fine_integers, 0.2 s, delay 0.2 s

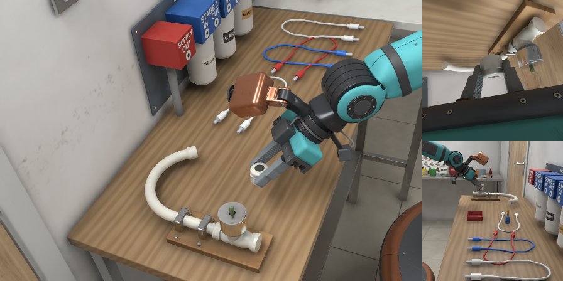R 458 380 110, 52 50 -69, -68 73 1, 34. Camera 104 885 755, 50 -55 -67, -80 -59 -11
45834,38009,10988,-8662,22025,3782,3413

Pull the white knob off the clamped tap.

46317,30335,4028,-7457,22442,3196,2421
